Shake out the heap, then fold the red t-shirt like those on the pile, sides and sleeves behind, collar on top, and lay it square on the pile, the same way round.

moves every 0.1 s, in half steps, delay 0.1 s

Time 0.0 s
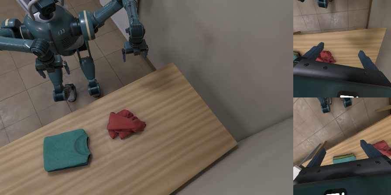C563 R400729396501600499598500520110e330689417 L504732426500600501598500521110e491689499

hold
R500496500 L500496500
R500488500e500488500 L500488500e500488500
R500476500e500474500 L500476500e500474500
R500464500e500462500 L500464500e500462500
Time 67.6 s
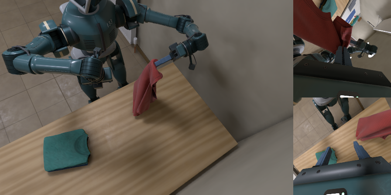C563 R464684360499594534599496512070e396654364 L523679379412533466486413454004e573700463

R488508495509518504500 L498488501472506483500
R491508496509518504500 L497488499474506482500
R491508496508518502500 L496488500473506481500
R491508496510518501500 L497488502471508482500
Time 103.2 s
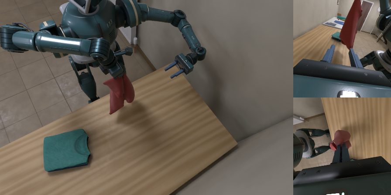C563 R485682369527595515550499413003e398639377 L547726397415518451450500587045e572721497

R519380473e567490522
R519468469e544506501
R522602462e503528464
R524688452e486546443
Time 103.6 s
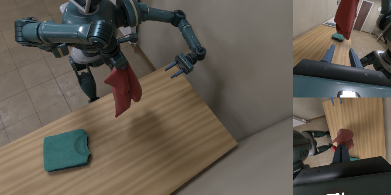C563 R489663364527595515550499413003e409638380 L547727398415518451450500587045e572721497

R510600476
R491430517
R479310544e520454555
R480346539
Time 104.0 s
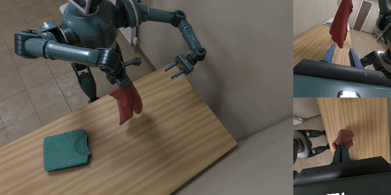C563 R491678359527595516550500413003e408642375 L547727397415518451450500587045e572721496

R493438516
hold
hold
hold
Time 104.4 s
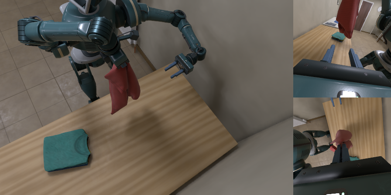C563 R489658364527595515550500413003e411637382 L547727397415518451450500587045e572721497

hold
hold
hold
hold
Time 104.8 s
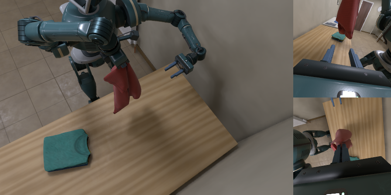C563 R489658364527595515550500413003e411637382 L547726397415518451450500587045e572721497

hold
hold
hold
hold
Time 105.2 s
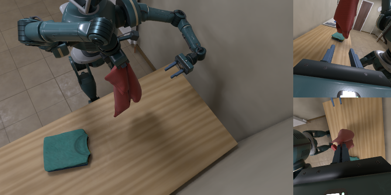C563 R489658364527595515550500413003e411637382 L547726397415518451450500587045e572721497

hold
hold
hold
hold
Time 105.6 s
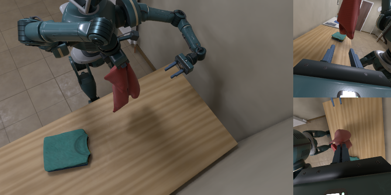C563 R489658364527595515550500413003e411637382 L547726397415518451450500587045e572721497

hold
hold
hold
hold
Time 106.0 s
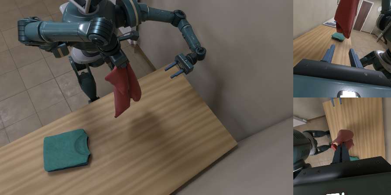C563 R489658364527595515550500413003e411637382 L547726397415518451450500587045e572721497

hold
hold
hold
hold
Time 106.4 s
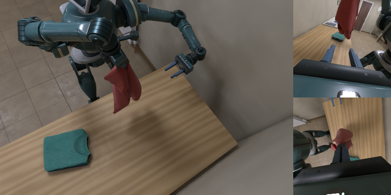C563 R489658364527595515550500413003e411637382 L547726397415518451450500587045e572721497

hold
hold
hold
hold
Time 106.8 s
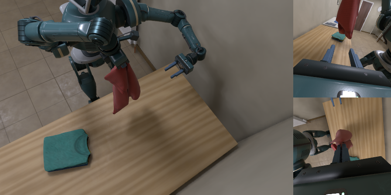C563 R489658364527595515550500413003e411637382 L547726397415518451450500587045e572721497

hold
hold
hold
hold
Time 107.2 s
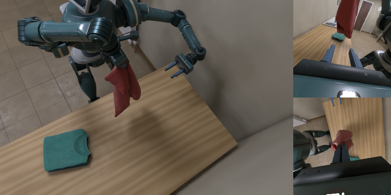C563 R489658364527595515550500413003e411637382 L547726397415518451450500587045e572721497

hold
hold
hold
hold
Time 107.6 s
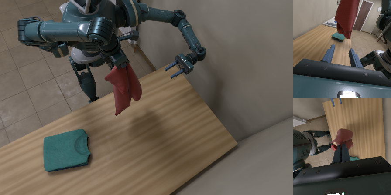C563 R489658364527595515550500413003e411637382 L547726397415518451450500587045e572721497

hold
hold
hold
hold
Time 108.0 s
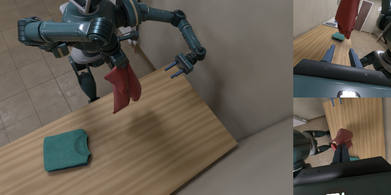C563 R489658364527595515550500413003e411637382 L547726397415518451450500587045e572721497

hold
hold
hold
hold
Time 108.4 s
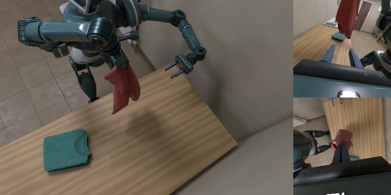C563 R489658364527595515550500413003e411637382 L547726397415518451450500587045e572721497

hold
hold
hold
hold
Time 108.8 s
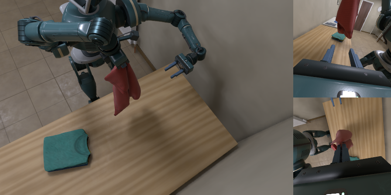C563 R489658364527595515550500413003e411637382 L547726397415518451450500587045e572721497

hold
hold
hold
hold
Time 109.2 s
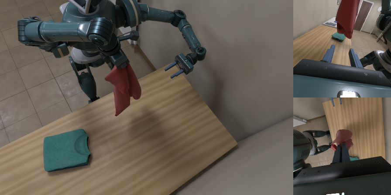C563 R489658364527595515550500413003e411637382 L547726397415518451450500587045e572721497

hold
hold
hold
hold
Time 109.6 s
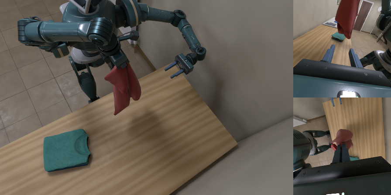C563 R489658364527595515550500413003e411637382 L547726397415518451450500587045e572721497

hold
hold
hold
hold
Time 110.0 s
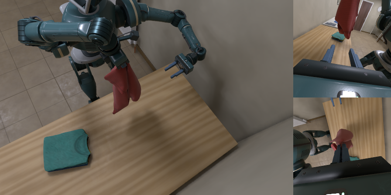C563 R489658364527595515550500413003e411637382 L547726397415518451450500587045e572721497

hold
L488504502500500500515
L474506503498498501500
L457510506498496501500
L446512505498494501500
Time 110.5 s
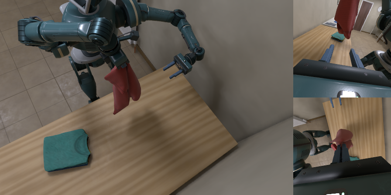C563 R489658364527595515550500413003e411637382 L545727398415517450449500586055e572720498

L434516505497492504500
L428516502497490504500e496488525
L426516496497490504500
L430514489497492504500
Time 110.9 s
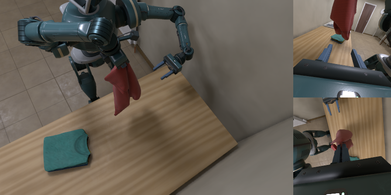C563 R489658364527595515550500413003e411637382 L531730399418515445444501583060e571719504

L431514484497492504500
L435514479497490504500
L437512474497490504500
L439510470497492504500
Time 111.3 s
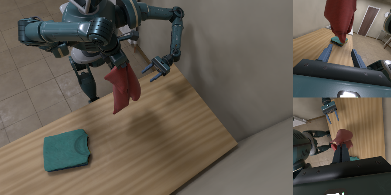C563 R489658364527595515550500413003e411637382 L516733396421511439439501579060e570722504

L441508464
L443508461
L450506460
L458506462
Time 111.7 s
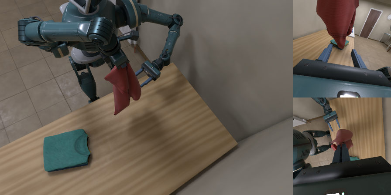C563 R489658364527595515550500413003e411637382 L503735388423509436436501577060e569729495

L469504469
L480502477
L490500487
hold
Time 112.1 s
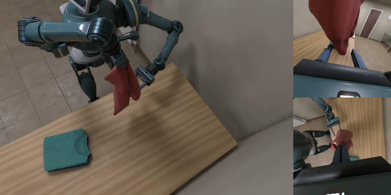C563 R489658364527595515550500413003e411637382 L495736381423509436436501577060e569732485

hold
hold
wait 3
L502500499500500500475
L504500495500500500460
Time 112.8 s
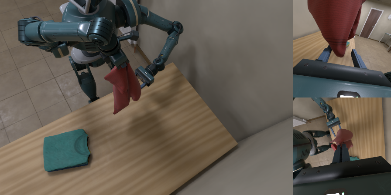C563 R489658364527595515550500413003e411637382 L495736381423509436436501577060e569732484

L503500496500500500460
L502500499500500500460
L500500500500500500460
L500500500500500500490
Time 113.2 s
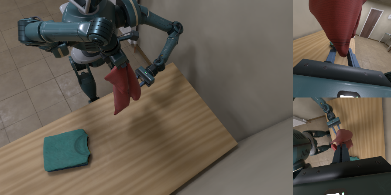C563 R489658364527595515550500413003e411637382 L495736380423509436436501577028e569732484

L500500500500500500490
L500500500500500500490
L500500500500500500490
L500500500500500500493
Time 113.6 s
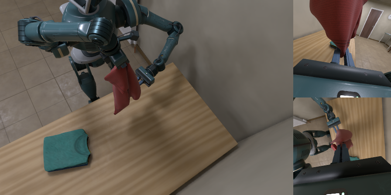C563 R489658364527595515550500413003e411637382 L495736380423509436436501577012e569732484

L500500500500500500494
L500500500500500500494
hold
hold
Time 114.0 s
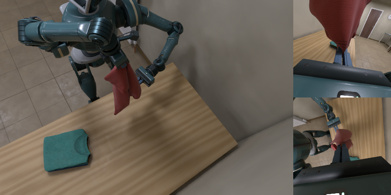C563 R489658364527595515550500413003e411637382 L495736380423509436436501577005e569732484

hold
hold
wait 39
R497504499 L510492506503500498500
R496510497501500497500 L522482511504502495500e515466510
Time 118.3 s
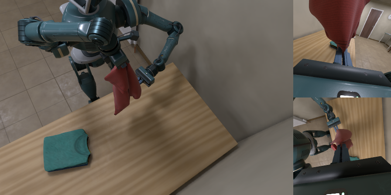C563 R489658364527595515550500413003e411637382 L496736381423509436436500577005e569732484

R494518497 L536470514507504492500
R491524496503500496500 L546460520509504488500
R490530494504500495500 L552448523513506486500
R490534494504500495500 L552438523513508483500
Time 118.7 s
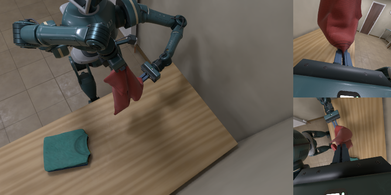C563 R487662363529594516550500413003e407638380 L504729384423519439438500579005e572723488

R488536495504500495500 L549432518515508482500
R488534495503500494500 L545430514515506482500
R487534493503500494500e468508488 L538428511514508480500
R487534493503500494500e468508488 L534428508515508478500
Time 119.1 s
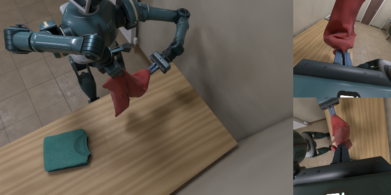C563 R485670362533592519550500413003e400640376 L515714388424536446442500582005e575711489

R488534495505500493500e469512485 L531424506517508477500
R488534495505500493500 L528420505516508475500
R488532495505500493500 L522426502513508479500
R491528496503500494500 L518434499513506481500
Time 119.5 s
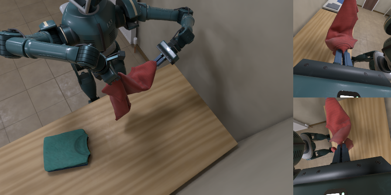C563 R482678361538590522550500413003e393643373 L521698389429555456447500585005e576702481

R494520497503500496500 L512450498510504485500
R496512500 L506464499506502490500
R498506501502500499500 L503482501503502496500
hold
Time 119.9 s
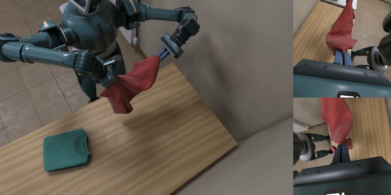C563 R481681361540589523550500413003e389646371 L524688388434564461449500586005e575694472

R500500500
hold
hold
hold
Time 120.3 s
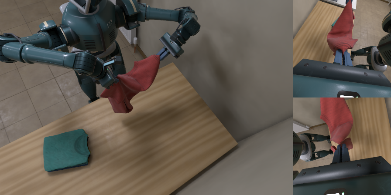C563 R481682361540588524550500413003e389646371 L524688388433564461450500586005e575694471

hold
hold
hold
hold
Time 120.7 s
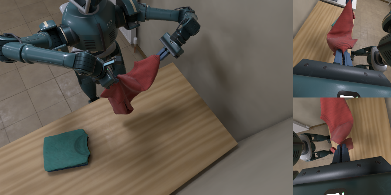C563 R481682361540588524550500413003e389646371 L524688388433564461450500586005e575694471

R500500500499500498540 L499492498
R500498500499500498540 L498484497
R498496501500500500540 L498480497
R500496500500500500537 L498480497
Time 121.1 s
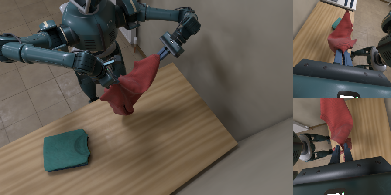C563 R481681361541588523550500413017e389646371 L524686388433564461450500586005e575693470

R500496500 L498480497
R497498499 L499478498
R487500493503500496500 L496476497503500496500
R473504485505500493500 L494474494505500493500
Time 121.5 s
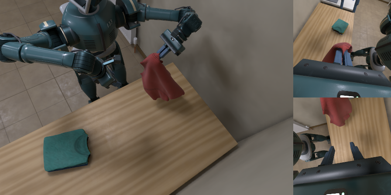C563 R481681361541588523550500413050e389646371 L523681387434564462450500586005e574691468

R456510474508500486500 L491464489507500487500
R440516467511498482500e429542487 L490452487509500483500
R435522466513498479500e422552489 L490446487510502481500e471434457
R439526470514500476500e422560489 L491446489512502480500
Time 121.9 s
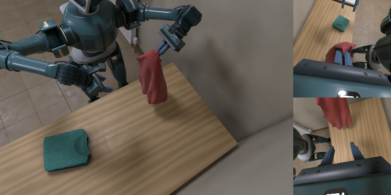C563 R470683355551581529550500414050e377652369 L522672385441573466450500586005e571683460

R459530480515502473500e433560492 L492456491512500480500
R477534492515504473500 L493468492511500482500
R489538501514506476500 L496476493507500487500
R495542503513506474500 L497476495504500491500
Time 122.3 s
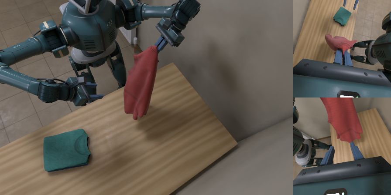C563 R462690351566566536548499413050e363665367 L520664383451583473450500587005e564670452

R497546502513508474500 L497480495503500494500
R497550502513508474500 L494482494503500494500
R496556505513508474500 L495484496503500494500
R496560505513508474500 L497486495503500494500e481474495
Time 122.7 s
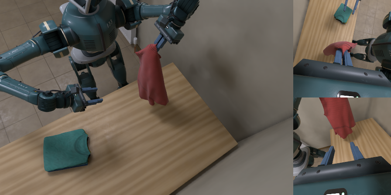C563 R461701352579548537543498410050e354678368 L519659382456586475450500587005e559665449

R496564505513508474500 L498488497505500493500e481474499
R497566506513508474500 L498490497505500493500e483476498
R497564506511508475500 L499494498503500494500e487478501
R496558505509506479500 L500496500502500495500e490484503
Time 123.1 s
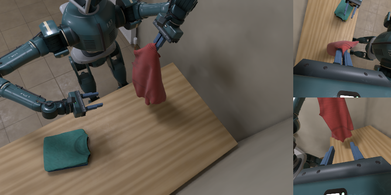C563 R461715353589528536538499407050e347689369 L519657381461589478450500587005e555659447

R497546504506504485500 L500498500502500495500e492488502
R499534503504504491500 Le495490503
R499518503503502496500
hold
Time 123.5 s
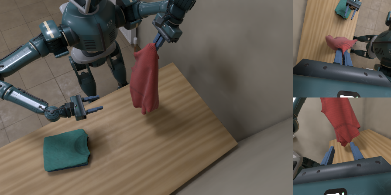C563 R460724354592518534535499406050e346695370 L519657381464591479450500587005e553656448

R500498500500500500500
hold
R500500500
hold
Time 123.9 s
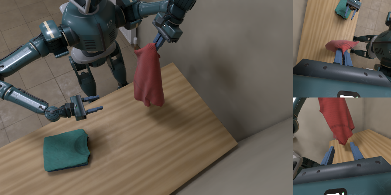C563 R460724354592517534534499406050e346696370 L519657381464591479450500587005e553656448

hold
hold
hold
hold
